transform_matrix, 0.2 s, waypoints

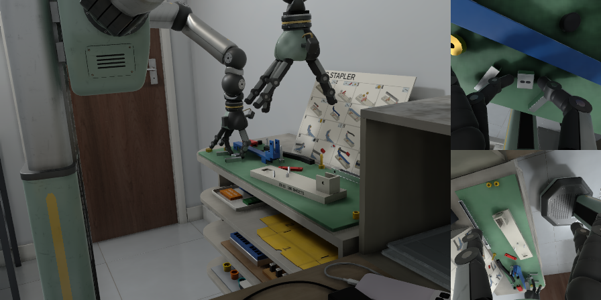R 419 -252 1053, 1 0 -100, -100 0 -1, 126, tips 0 -76 145, 23 99 132, 0 74 147, -23 103 129. L 430 299 807, -1 2 -100, 46 -89 -3, 34, tips 0 26 145, 23 -101 130, 0 -25 146, -23 -101 130. Base. Camera 30 -1125 1203, 24 94 -25, 96 -26 -6
right matrix: 0.000 -1.000 0.007 0.419 -1.000 0.000 -0.005 -0.252 0.005 -0.007 -1.000 1.053; gripper: 0.126; thumb: 0.000 -0.076 0.145; index: 0.023 0.099 0.132; middle: 0.000 0.074 0.147; ring: -0.023 0.103 0.129
left matrix: 0.889 0.457 -0.011 0.430 0.457 -0.889 0.023 0.299 0.000 -0.026 -1.000 0.807; gripper: 0.034; thumb: 0.000 0.026 0.145; index: 0.023 -0.101 0.130; middle: 0.000 -0.025 0.146; ring: -0.023 -0.101 0.130
base: 0.000 0.000 0.000

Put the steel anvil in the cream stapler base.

right matrix: 0.000 -1.000 0.008 0.418 -1.000 0.000 -0.005 -0.253 0.005 -0.008 -1.000 1.053; index: 0.023 0.103 0.129; ring: -0.023 0.102 0.129
left matrix: 0.889 0.458 -0.012 0.429 0.458 -0.888 0.025 0.300 0.001 -0.027 -1.000 0.805; gripper: 0.035; thumb: 0.000 0.027 0.145; index: 0.023 -0.103 0.129; middle: 0.000 -0.026 0.146; ring: -0.023 -0.103 0.129
